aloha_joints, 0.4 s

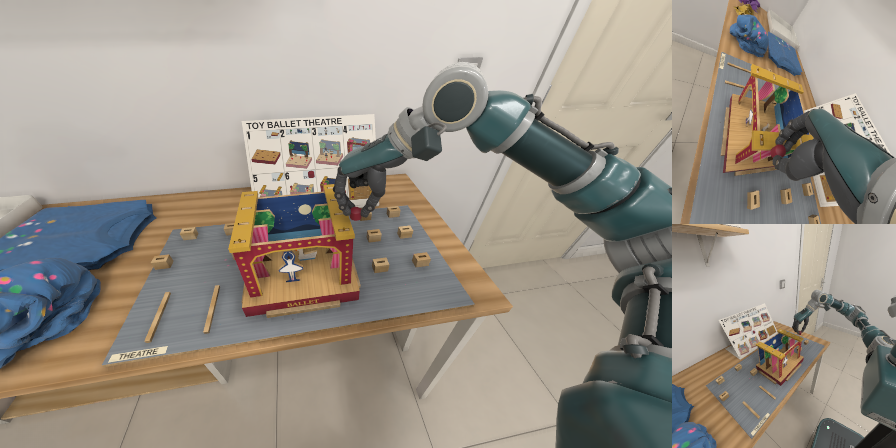R joints 97 67 -69 113 106 -75 -3, 468 -171 236, 3 3 -100, 61 79 4, 13, tips 15 33 124, 23 63 125, 6 61 125, -10 43 56, -22 42 51. Torso joints 549. Base. Head -17 40. Camera 134 -29 500, 74 -22 -64, -29 -96 0
[1.690, 1.176, -1.199, 1.976, 1.848, -1.311, -0.053, 0.14, 0.015, 0.033, 0.124, 0.023, 0.063, 0.125, 0.006, 0.061, 0.125, -0.010, 0.043, 0.056, -0.022, 0.042, 0.051, 0.549, 0.000, 0.000, 0.000, -0.296, 0.692]

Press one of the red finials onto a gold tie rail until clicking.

[1.702, 1.138, -1.190, 2.047, 1.822, -1.304, 0.062, 0.00, 0.016, 0.046, 0.120, 0.022, 0.056, 0.124, 0.006, 0.055, 0.123, -0.010, 0.042, 0.056, -0.021, 0.041, 0.052, 0.549, 0.000, 0.000, 0.000, -0.294, 0.692]
